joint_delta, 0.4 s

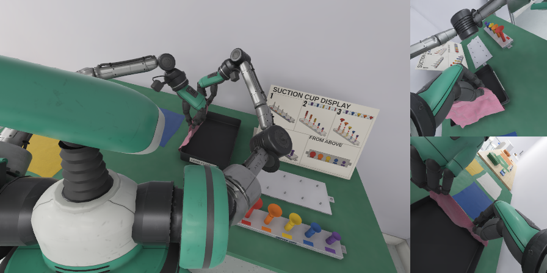R joints 99 47 -57 71 109 -96 -53, 581 -238 176, 0 0 -100, 12 99 0, 0, tips 15 37 124, 23 49 125, 5 48 126, -13 47 122, -28 49 109. L joints 120 3 -85 75 126 -69 -37, 432 -187 179, 1 0 -100, 31 95 0, 0, tips 14 -39 125, 22 -52 126, 4 -52 126, -13 -47 122, -28 -49 109. Torso joints 162. Base. Camera -119 -159 619, 74 -11 -67, -4 -99 11

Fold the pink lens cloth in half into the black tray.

R464550503526511510466500t502517494i497490496m500494497r500500500l500500500 L493457470485496543504500t503478492i498512495m500505498r500499500l500500500 B500500500
